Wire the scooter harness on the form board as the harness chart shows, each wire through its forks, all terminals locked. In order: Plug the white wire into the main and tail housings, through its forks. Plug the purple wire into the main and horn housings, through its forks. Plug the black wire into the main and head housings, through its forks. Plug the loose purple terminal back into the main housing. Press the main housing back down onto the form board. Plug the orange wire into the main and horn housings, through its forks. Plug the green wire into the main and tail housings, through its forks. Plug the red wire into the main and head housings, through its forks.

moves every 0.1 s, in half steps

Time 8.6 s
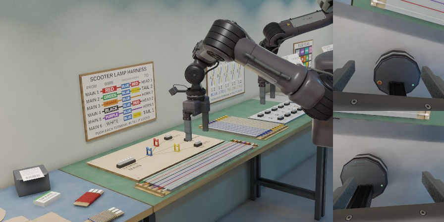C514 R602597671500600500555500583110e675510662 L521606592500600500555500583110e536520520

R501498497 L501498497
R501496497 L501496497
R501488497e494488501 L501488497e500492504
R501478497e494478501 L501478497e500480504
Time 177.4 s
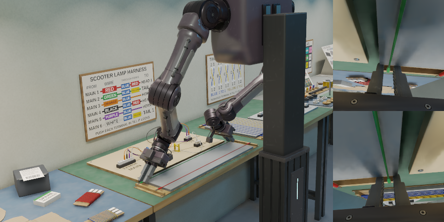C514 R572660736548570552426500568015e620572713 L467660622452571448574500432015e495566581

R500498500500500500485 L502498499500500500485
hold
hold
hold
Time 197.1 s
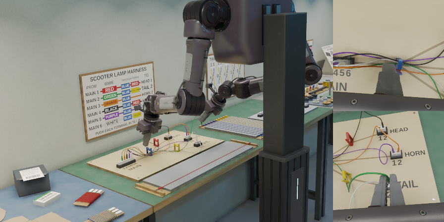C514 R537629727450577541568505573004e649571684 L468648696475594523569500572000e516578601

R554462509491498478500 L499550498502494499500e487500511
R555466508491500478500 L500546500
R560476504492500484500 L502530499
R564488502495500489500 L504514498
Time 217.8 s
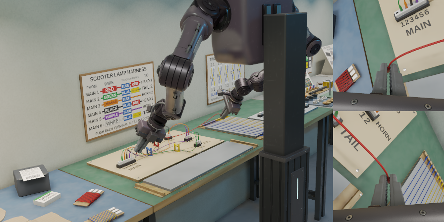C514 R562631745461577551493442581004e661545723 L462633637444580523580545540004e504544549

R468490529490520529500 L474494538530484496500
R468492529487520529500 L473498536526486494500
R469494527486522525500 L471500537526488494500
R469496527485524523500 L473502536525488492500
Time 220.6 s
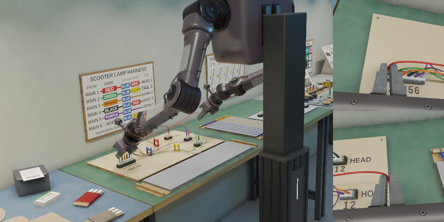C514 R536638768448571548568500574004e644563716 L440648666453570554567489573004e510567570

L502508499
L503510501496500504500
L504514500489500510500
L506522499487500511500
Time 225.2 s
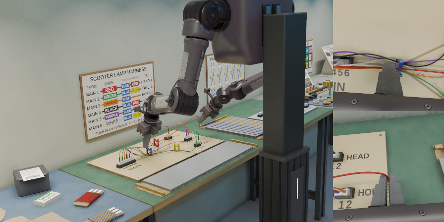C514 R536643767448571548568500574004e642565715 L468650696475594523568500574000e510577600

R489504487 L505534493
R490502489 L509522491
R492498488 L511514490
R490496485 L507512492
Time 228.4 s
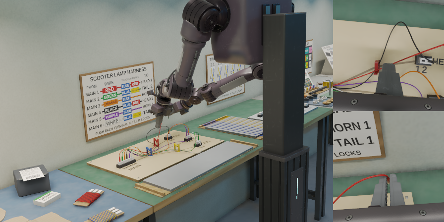C514 R497634784437553557568500574004e607568719 L482639738475594523568500574000e509571637

L501502497
L503518496
R501498497 L502536495
R500504496 L502548495
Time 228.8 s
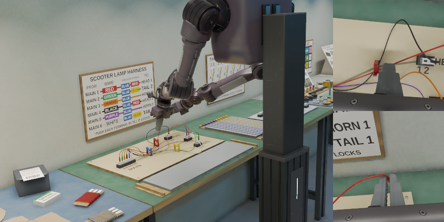C514 R497634784437553557568500574004e607568719 L482643738475594523568500574000e510570638

R500510496 L504554496
R499516494 L506548495
R499522489 L505536493
R498520487 L508524489
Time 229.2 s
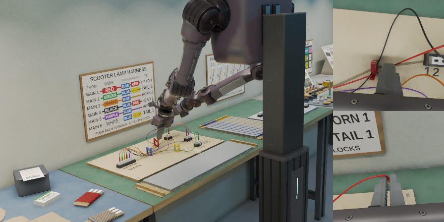C514 R497638783437553557568500574004e605569717 L483654738475594523568500574000e511569641

R498514487 L513514487
R499508489 L512512488
R500504491 L505512493
R503504492 L499510498
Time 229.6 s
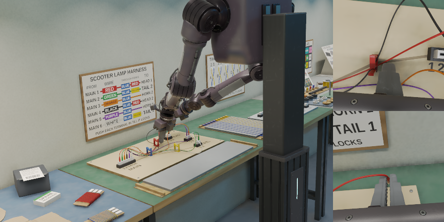C514 R496641781437553557568500574004e603569716 L485658736475594523568500573000e512570640

R505504488 L493506504
R509504482499500498500 L487502509
R511502481 L486500512
R506502486499500498500 L492498506
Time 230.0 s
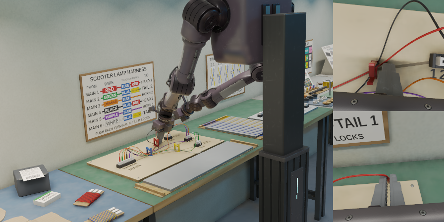C514 R498642779438554557568500574004e605570715 L482659738475594523568500574000e512567645

hold
R501496497 L500498496
R501496497
hold
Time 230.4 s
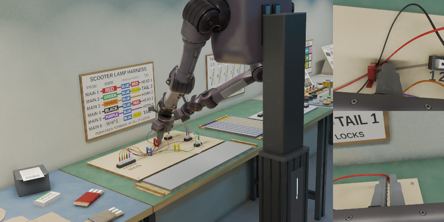C514 R498643778438554557568500574004e605570715 L482659738475594523568500573000e511567645

hold
L500496496
hold
R500496496
hold
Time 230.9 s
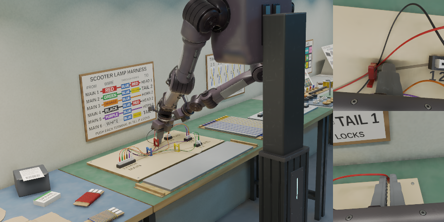C514 R498642778438554557568500574004e605570715 L482659738475594523568500573000e511567645

hold
R502498499
R508488485496502493500 L502482495
R521470461492502479500 L505456493e488512472
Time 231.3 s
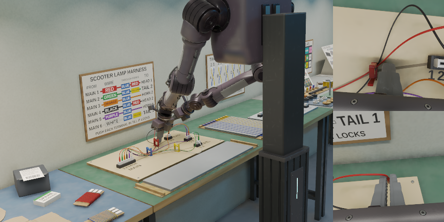C514 R499641776441558556568499573004e607570715 L482656738475594523568500573000e511568644

R526464440491500473500 L505440487501504502500e484514463
R523470430492500475500 L499438480499508503500e486512462
R512490429493500481500 L488446470496514504515
R498510438496502488500 L474458461492524506500
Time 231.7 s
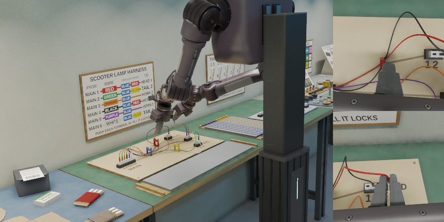C514 R503636762451570553568492573004e614571714 L481644733474594523574503567000e508571634

R488522444 L465468457490532507500
R485526452e479504490 L462476454490534507500
R483526462 L463478453490534507500
R481526476 L466480454491534509500
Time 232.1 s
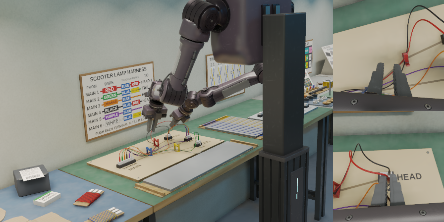C514 R499643752453570553568491573004e610572711 L473638723475594523588512545015e503573624

R479522486 L466482454491534509500
R478516500 L464484455491534509500
R479510511 L464484455490532507500
R482504513 L464484455490532507500
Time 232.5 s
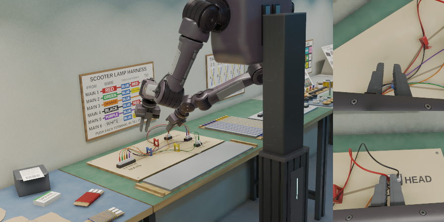C514 R494646753453570553568491573004e602572710 L464635714475594523596521520015e499573616

R488500512 L464484455491534509500
R495498512 L466484454491534509500
R499498507 L469484460492530506500
R499498503 L474486466494524505500
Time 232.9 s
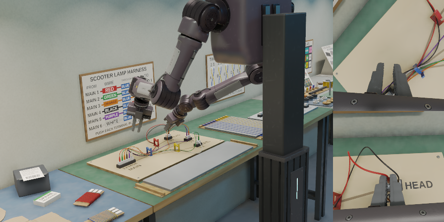C514 R492646755453570553568491573004e600572710 L457632705475594524596527495015e495572609

L485492479496516504500
L496496491
hold
L502498499500500500500
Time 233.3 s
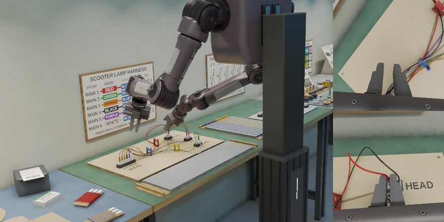C514 R492646755453570553568491573004e599572710 L455631703475594523595528490015e494571607

hold
hold
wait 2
R505498502 L503500501
hold
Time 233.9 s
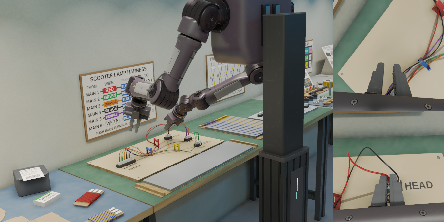C514 R492646756453570553568491573004e600572710 L455632703475594523596528490015e494571607

L504498500
hold
hold
R502500499502500499500
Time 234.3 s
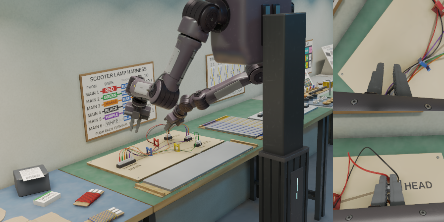C514 R492646756453570553568491573004e600572710 L455631703475594523596528490015e494571607

R503502501503500496500
R503504501503500496500
R502506499
R502508499502500499500
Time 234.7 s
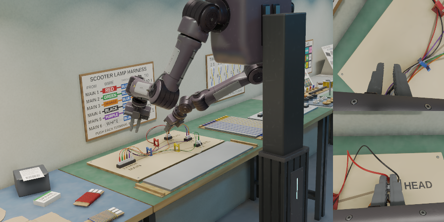C514 R492648756454570554568488573004e598571710 L455632703475594523596528490015e494571607

R504508500500500500500
R504508500494500505500
R507514501489500510500
R509524500487500511500
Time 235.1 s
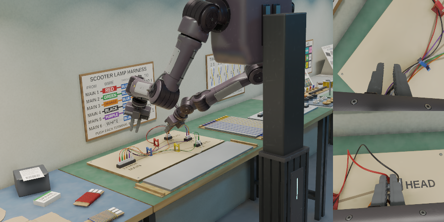C514 R493649756451570552568493573004e599572709 L455631703475594524596528490015e494571607

R511530499489500510500
R513528498
hold
R504506500497500495500 L499500503
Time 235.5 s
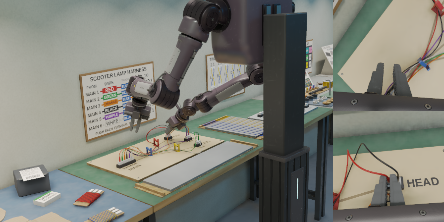C514 R493651756447569549568500573004e600572708 L455631703475594524595528490015e494571607

R503498501499500494500
R503496501
hold
hold
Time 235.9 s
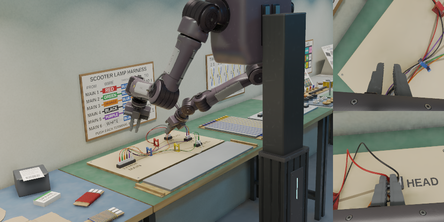C514 R493651756449571549568499573004e600572709 L455632703475594523596528490015e494571607

R503498501
R503498501499500503510
R503500501499500503504
R502500499
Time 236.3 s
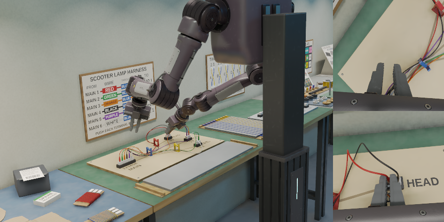C514 R493651756448571548568500573004e600572709 L455631703475594523596528490015e494571607

hold
hold
R504500503
R502498499
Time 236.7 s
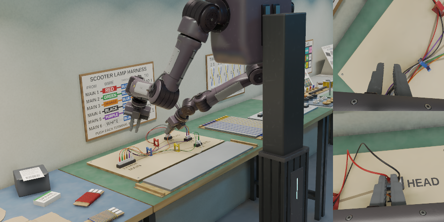C514 R493651756448571548568500573006e600572709 L455632703475594523596528490015e494571607

hold
hold
R505498497 L510498479504492500535
R508498494 L516500461511484499500
R511498490 L522502445517478498500
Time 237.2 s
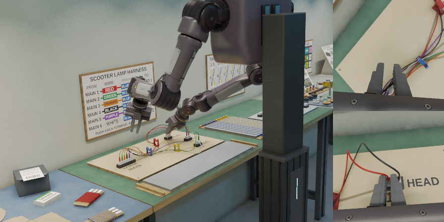C514 R493651756448571548568500573006e601572709 L457632699474593525596528497015e496572601

R513498489 L525502434521472498500e513488404
R511498490 L527502429523470497500
R511498490 L526502431523472497500
R514488488 L527502433523470497500
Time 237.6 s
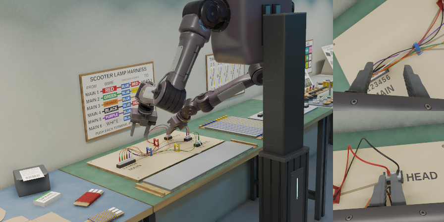C514 R495651753448571548568500573007e603573708 L462632684469589535595524522050e499567579

R521476485 L526502431523470497500
R532470475 L528502430521470498500
R543472465e555502506 L528502430522470500500
R553474458 L528502430522470500500
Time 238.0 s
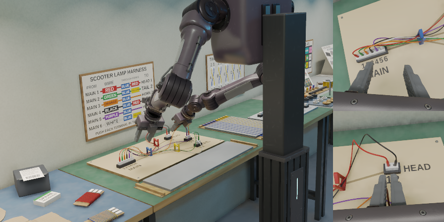C514 R502646748448571548568500573007e613574709 L467633668462583542587516547050e504558561

R562476454499500498500 L526502431521470498500
R570476447 L526502431523470497500
R577474444499500498540 L525502434521472498500
R580474440497500499540 L521502443518476500500
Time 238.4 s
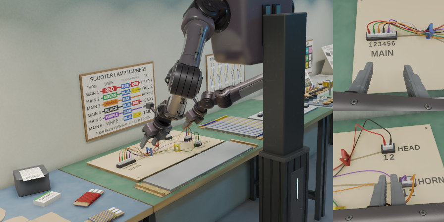C514 R517640736449572548568500573007e629573708 L473634653454576546574505567050e512550550

R580474440498500501540e570480501 L516500456513482500500
R580476440500500500538 L510500475507490501500
R580478440 L505500493503496501500
R580478440499500498500
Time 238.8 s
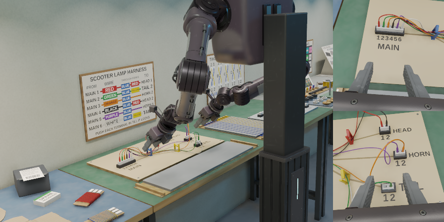C514 R534635723449572547568500574047e645568707 L475634647450573546568500573050e516547547

R578476441
R566480449
R552486461e527486496
R530492479e512492501
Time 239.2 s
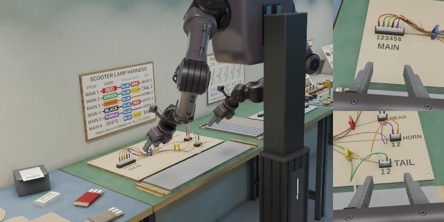C514 R548630712450573546568500574050e654563706 L475634647450573546568500573050e516547547

hold
hold
R501500502 L500500500
hold
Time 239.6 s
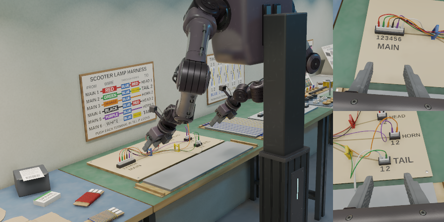C514 R549630711450573546568500574050e654563706 L475634647450573546568500573050e516547547

hold
hold
hold
hold
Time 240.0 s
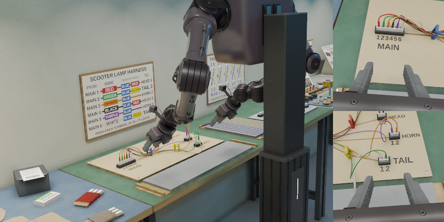C514 R549630711450573546568500573050e654563706 L475634647450573546568500573050e516547547

hold
hold
hold
hold
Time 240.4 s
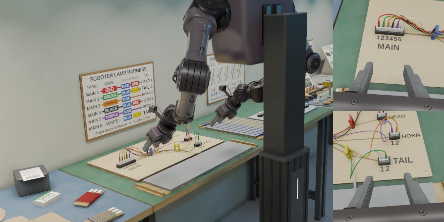C514 R549630711450573546568500573050e654563706 L475634647450573546568500573050e516547547

done
